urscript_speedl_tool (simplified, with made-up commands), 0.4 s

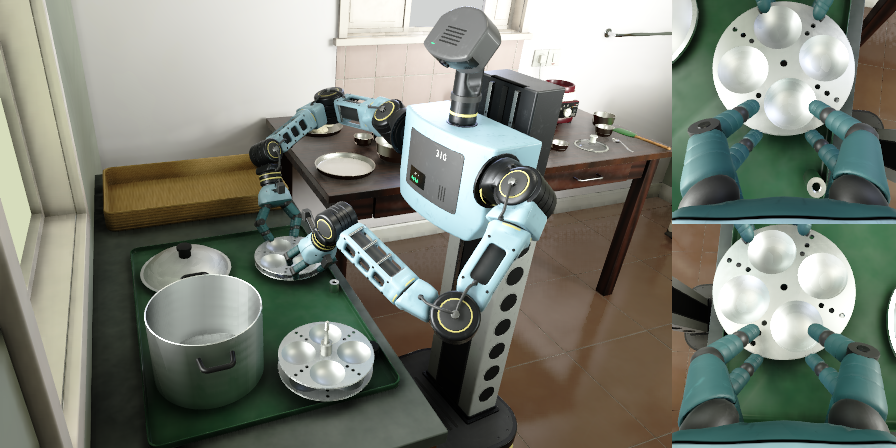R -115 721 1224, 22 82 -52, -92 0 -39, 50, tips 19 -33 131, 19 33 131, -19 33 131, -19 -33 131. L -44 721 1086, -30 82 49, 86 0 52, 50, tips 19 33 131, 19 -33 131, -19 -33 131, -19 33 131. Base. Camera 767, 2 49 87, 100 -4 0

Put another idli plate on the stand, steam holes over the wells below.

right: speedl(in_tool([0.051, 0.006, -0.011, 0.00, 0.00, -0.01]), a=5)
right: rq_move(142)
right: set_thumb([0.000, 0.000, 0.000])
right: set_index([0.000, 0.000, 0.000])
right: set_middle([0.000, 0.000, 0.000])
right: set_ring([0.000, 0.000, 0.000])
left: speedl(in_tool([-0.008, -0.009, -0.051, 0.00, 0.01, -0.01]), a=5)
left: rq_move(140)
left: set_thumb([0.000, 0.000, 0.000])
left: set_index([0.000, 0.000, 0.000])
left: set_middle([0.000, 0.000, 0.000])
left: set_ring([0.000, 0.000, 0.000])
set_base([0.000, 0.000, 0.000])
